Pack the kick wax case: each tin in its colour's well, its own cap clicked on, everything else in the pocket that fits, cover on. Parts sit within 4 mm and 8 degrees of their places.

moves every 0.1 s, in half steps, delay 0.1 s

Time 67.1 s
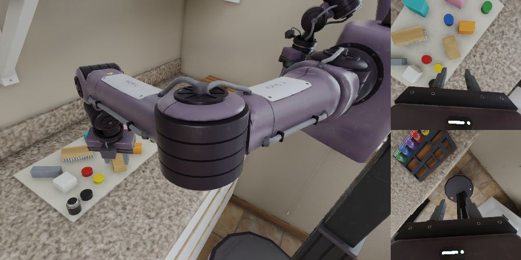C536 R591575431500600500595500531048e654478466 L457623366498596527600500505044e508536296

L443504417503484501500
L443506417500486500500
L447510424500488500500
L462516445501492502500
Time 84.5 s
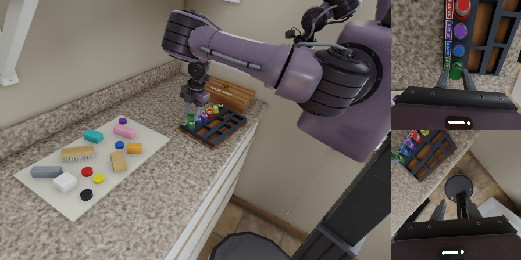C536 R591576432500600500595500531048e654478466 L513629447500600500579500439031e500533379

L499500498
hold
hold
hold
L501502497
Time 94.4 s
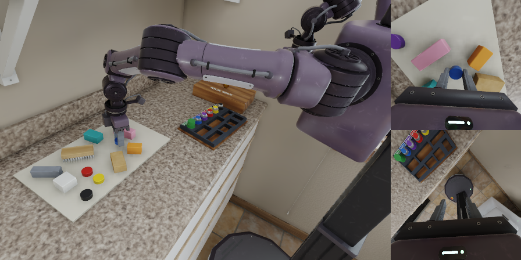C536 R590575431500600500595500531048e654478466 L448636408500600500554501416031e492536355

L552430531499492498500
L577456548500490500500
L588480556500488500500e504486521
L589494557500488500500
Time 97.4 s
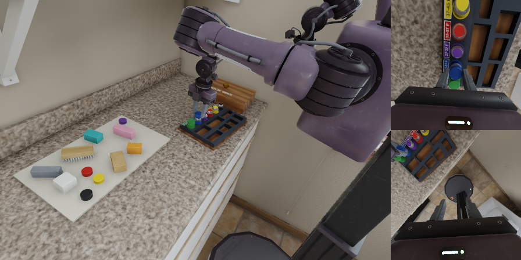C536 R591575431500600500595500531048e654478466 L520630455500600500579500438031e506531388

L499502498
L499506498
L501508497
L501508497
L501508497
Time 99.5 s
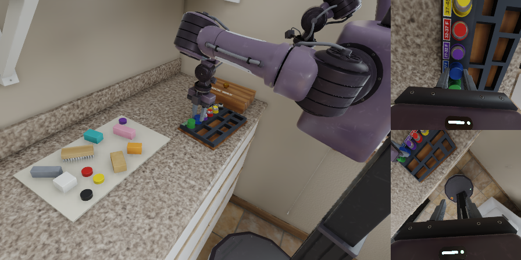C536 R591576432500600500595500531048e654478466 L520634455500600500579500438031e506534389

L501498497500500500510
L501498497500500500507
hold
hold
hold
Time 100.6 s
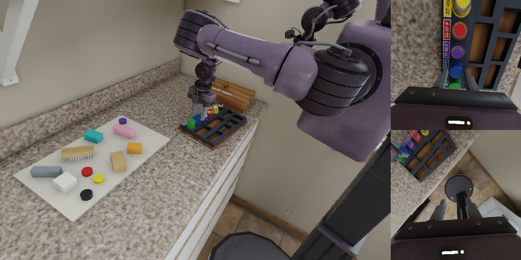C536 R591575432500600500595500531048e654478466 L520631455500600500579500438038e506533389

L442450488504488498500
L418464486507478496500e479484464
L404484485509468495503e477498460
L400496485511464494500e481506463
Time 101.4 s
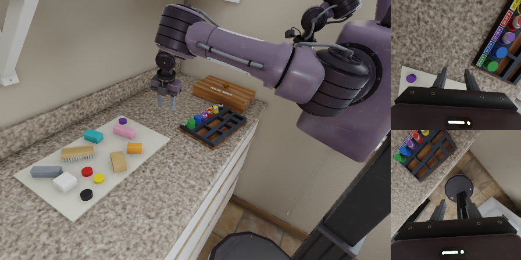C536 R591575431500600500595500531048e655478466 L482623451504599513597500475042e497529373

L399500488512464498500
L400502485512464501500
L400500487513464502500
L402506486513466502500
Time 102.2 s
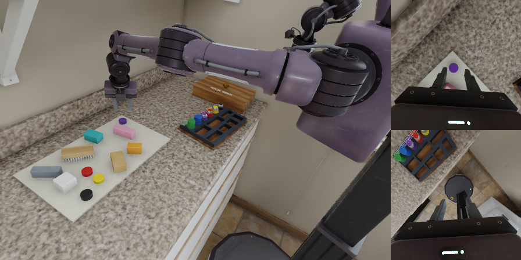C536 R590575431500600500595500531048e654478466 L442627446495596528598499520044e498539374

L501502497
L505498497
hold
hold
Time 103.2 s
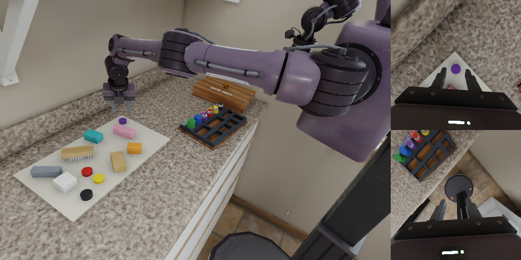C536 R591575431500600500595500531048e654478466 L441629446494596528598500521045e498541376

hold
L505512497
L508528498
L508542498
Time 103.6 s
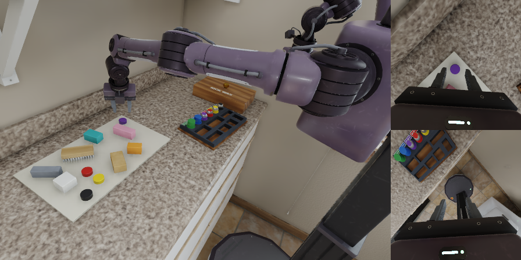C536 R591575431500600500595500531048e654478466 L441630446494596528598500521045e498542376

L506548499
L505542497
L505528497
L507512496
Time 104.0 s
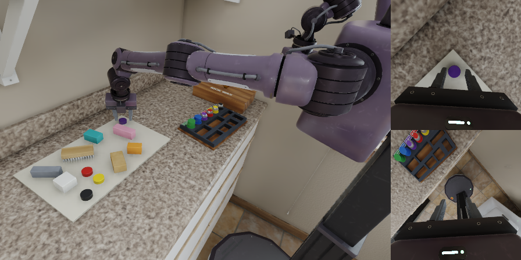C536 R591575431500600500595500531048e654478466 L442640446494596528598500521045e501548380

hold
L505496497
L504498495500500500460
L507498496500500500460
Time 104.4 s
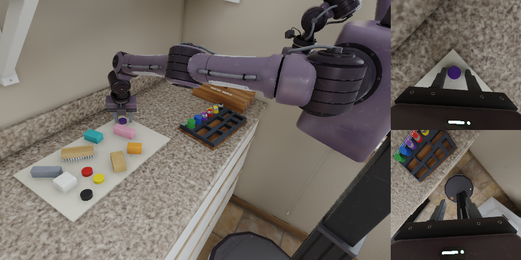C536 R591575431500600500595500531048e654478466 L442642446494596528598500521045e502550381

L508496498501500502460
L505496497
L504496495500500500460
hold
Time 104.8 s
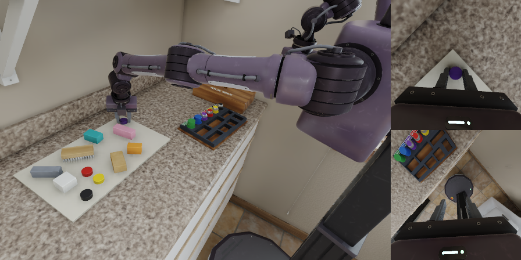C536 R591575431500600500595500531048e654478466 L442642446493596529598500521031e502550380

hold
hold
hold
L506498495
hold
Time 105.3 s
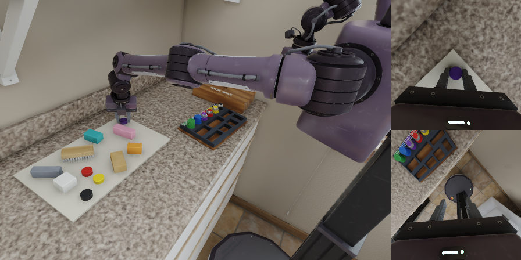C536 R591575431500600500595500531048e654478466 L442642447494596528598500521031e502550380

hold
hold
hold
L504498495
hold
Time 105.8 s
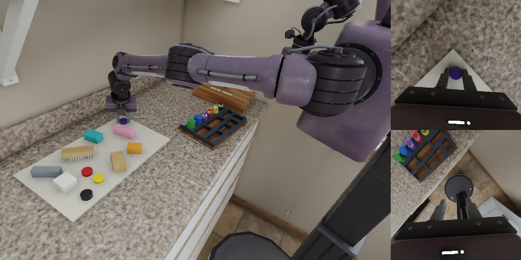C536 R591575431500600500595500531048e654478466 L442642446494596529598500521031e502550380

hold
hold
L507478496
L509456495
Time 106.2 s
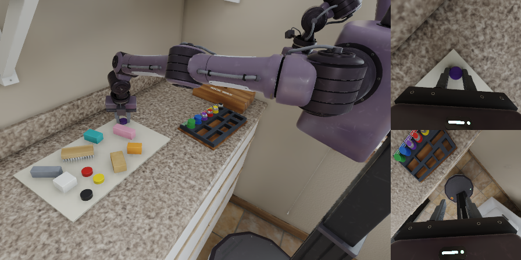C536 R591575431500600500595500531048e654478466 L442642446494596528598500521031e502550380

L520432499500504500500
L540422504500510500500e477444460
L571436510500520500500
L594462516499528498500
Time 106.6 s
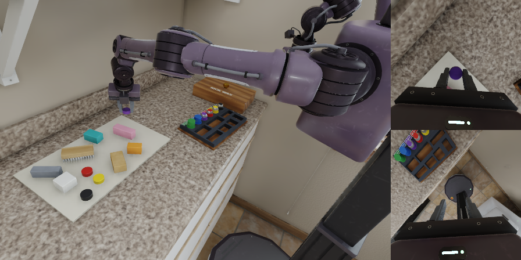C536 R591575431500600500595500531048e654478466 L447627447495596529599501516032e496540371

L604482522499530498500
L606492526500532500500
L607498523500532500500
L607498523499530498500e502492512
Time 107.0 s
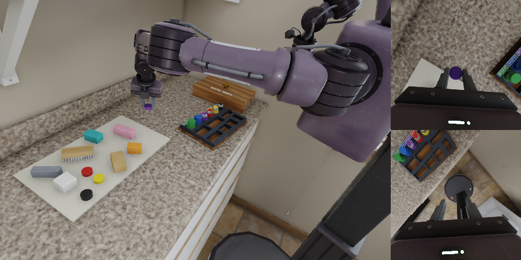C536 R591575431500600500595500531048e654478466 L470624452502596529600501492031e494536365

L606498521499530498500
L606498521500532500500
L606500521502532499500
L606498521500532500500
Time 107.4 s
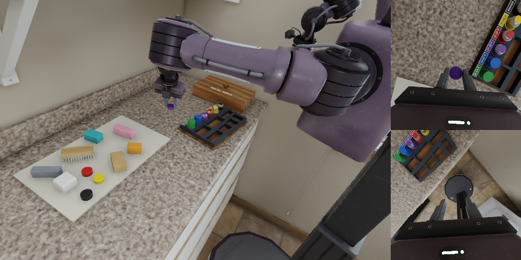C536 R591575431500600500595500531048e654478466 L493624457509596528595500468031e495534366

L606498521500530500500e512496536
L603502520499530498500e515498542
L602506519499530498500e517500545
L593510519500526500500
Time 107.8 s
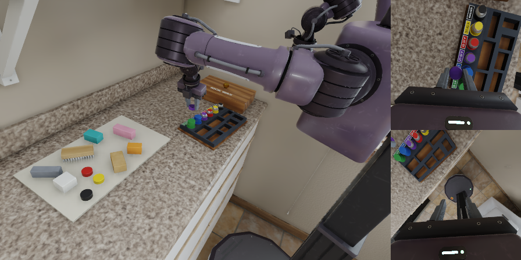C536 R591576431500600500595500531048e655478466 L516625462516596524585500447031e497534373

L563520512500514500500
L534526505502504499500
L512516501
L503506496
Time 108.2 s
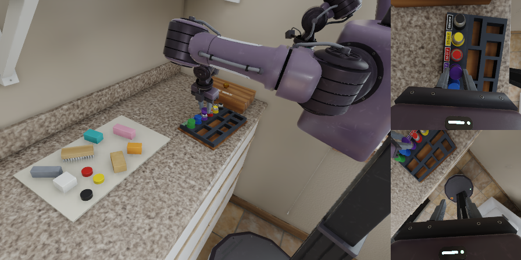C536 R591576432500600500595500531048e654478466 L528629465518596523579500439031e500536380

hold
hold
hold
L502498499
hold
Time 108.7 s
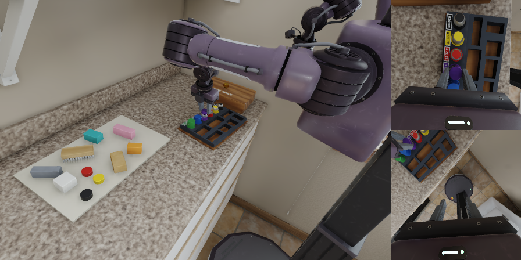C536 R591575431500600500595500531048e654478466 L528629464518596523579500439031e500537380

L500498500
L498498501
hold
hold
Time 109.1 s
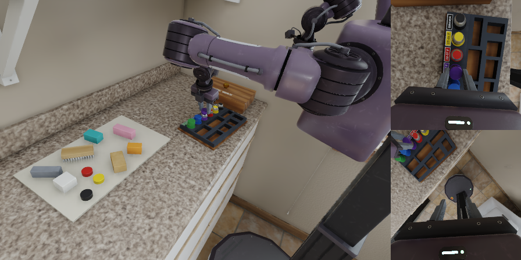C536 R591575431500600500595500531048e654478466 L528629465518596523579500439031e500537380

hold
L501502497
L501506497
L501508497
L502508499
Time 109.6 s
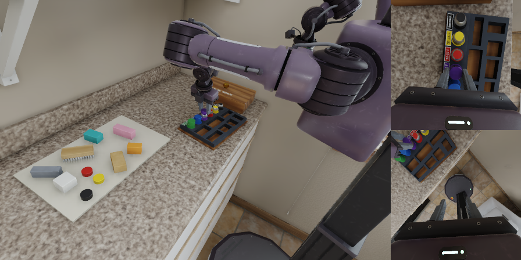C536 R591575431500600500595500531048e654478466 L528630465518596523579500439031e501537380

L502508499
L501508497
L501508497
L501508497
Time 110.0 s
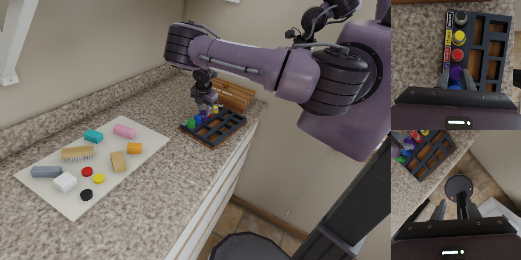C536 R591575431500600500595500531048e654478466 L528632465518596523579500439031e501538380

L501508497
L501508497
L501512497
L501516497
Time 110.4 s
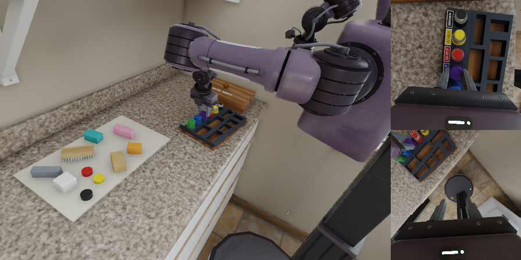C536 R591575431500600500595500531048e654478466 L528633465518595524579500439031e501539381

L501518497
hold
L501514497
L501508497498500501500
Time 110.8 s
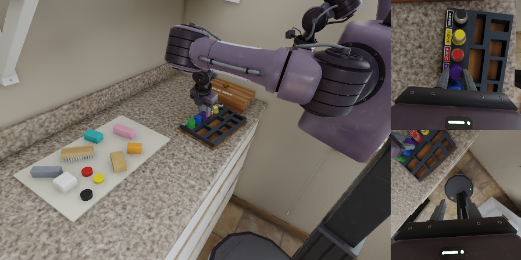C536 R591575431500600500595500531048e654478466 L528633465518595524579500439031e501539381

L501504497
L501500497
hold
hold
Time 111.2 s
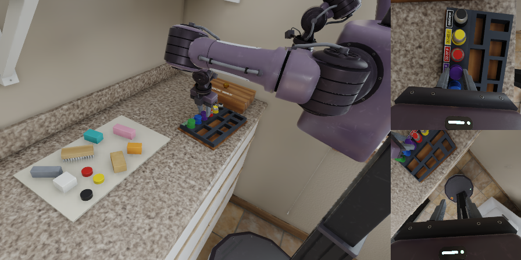C536 R591576432500600500595500531048e654478466 L528633465518596523579500439031e501539381

L501498497
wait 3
L501498497500500500510
L502498499500500500507
hold
hold
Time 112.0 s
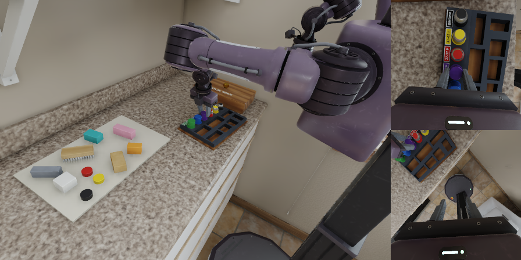C536 R591575431500600500595500531048e654478466 L528633465518596523579500439031e501539381

hold
hold
hold
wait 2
L500478496
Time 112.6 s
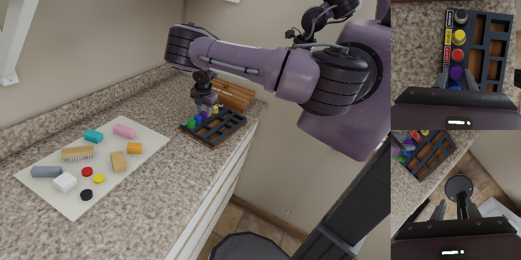C536 R591575431500600500595500531048e654478466 L528633465518596523579500439038e501539381

L495460491
L473454469498504501500
L449458445497510504500
L434472431497514504500
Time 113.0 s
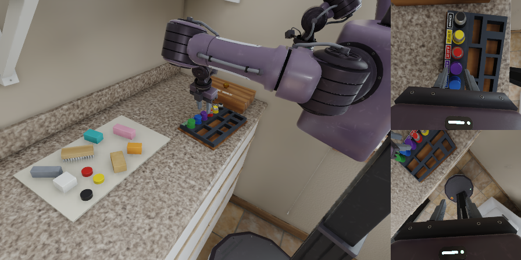C536 R591576432500600500595500531048e654478466 L525627462518596522578500438038e499535377

L428488423495516503503e481478447
L425496422493516504500e487476453
L426500424494518505500
L429500424494518505500
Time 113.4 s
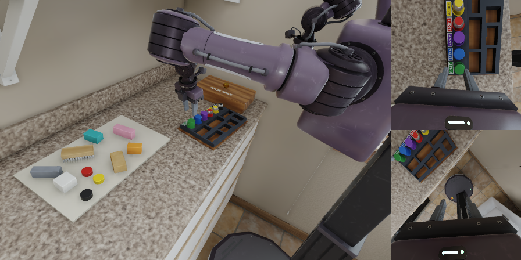C536 R591575431500600500595500531048e654478466 L509623446517597517571500429038e494530364

L426498424495516507500
L425500422495516507500
L426500424496518505500
L426500424496518505500e498490467
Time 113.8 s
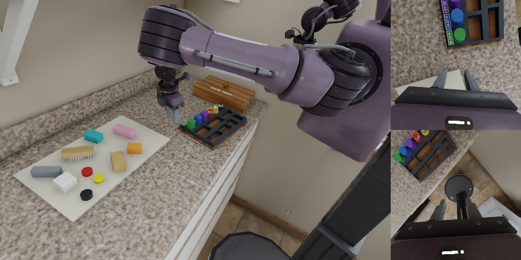C536 R591575431500600500595500531048e654478466 L492623429514598511561500420041e492528352

L427498425495516507500e500486470
L426498424496516509500e501490472
L427498425495518507503
L427498425497518506500
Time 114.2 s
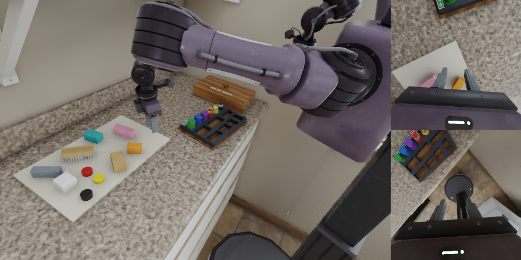C536 R591576431500600500595500531048e654478466 L474623412511599507549500413041e492526343

L427498425497516508500
L426498424497516508500
L427498425497516506500
L425498426496518509500
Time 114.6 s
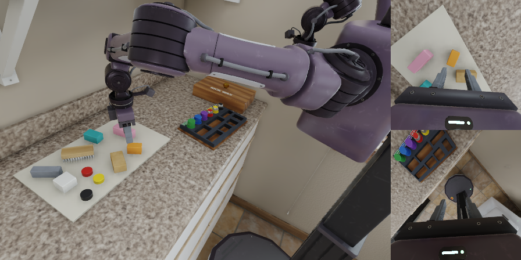C536 R591575431500600500595500531048e654478466 L457623396507600503537501407044e492525337

L426500428496518509500e499512494
L429506429497516508500e497522499
L435514432498514505500e496526502
L455522453500508504500e498526513
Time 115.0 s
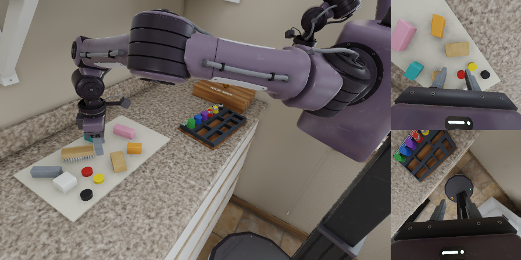C536 R591575431500600500595500531048e654478466 L440624379502600500525500403044e492528334

L478526475e498526513
L494516492e497512511
L503504496e500506509
hold
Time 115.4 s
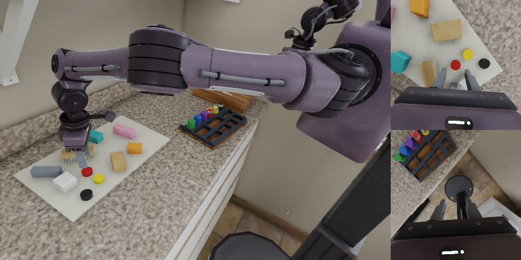C536 R590575431500600500595500531048e655478466 L433629372500600500521500402044e492532335

hold
L503498501
hold
hold
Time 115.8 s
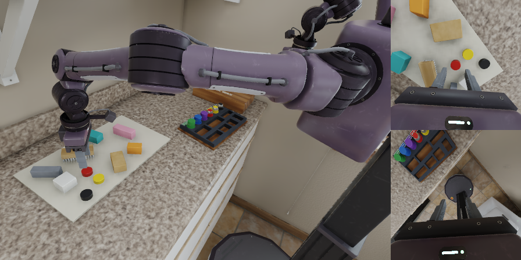C536 R591575431500600500595500531048e654478466 L433629372500600500521500402044e492532335

hold
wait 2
L506496499
hold
hold
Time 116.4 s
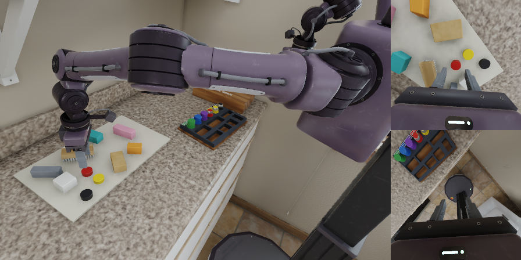C536 R591575431500600500595500531048e654478466 L433629373500600500521500402044e492532335

hold
L502512499
L502528499
L504542498
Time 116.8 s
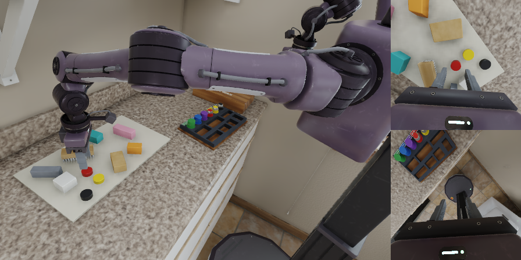C536 R591575431500600500595500531048e654478466 L433632372500600500521500402044e492533335

L502548499
L504542498
L504528500
L504512500
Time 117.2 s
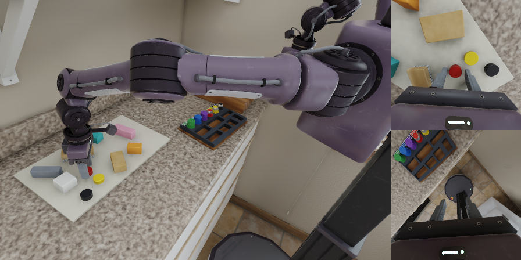C536 R590575431500600500595500531048e654478466 L433641372500600500521500402044e492538338

hold
hold
L504498500500500500460
L503498501500500500460
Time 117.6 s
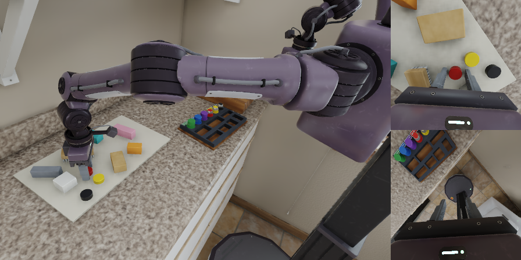C536 R591575431500600500595500531048e654478466 L433643372500600500521500402044e492539339

L502498499498500501460
hold
L504496500500500500460
hold
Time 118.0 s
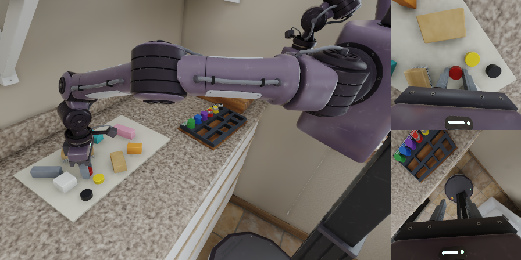C536 R591575431500600500595500531048e654478466 L433643372500600500521500402032e492539339

hold
L504498498
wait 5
L504476500
L505454502
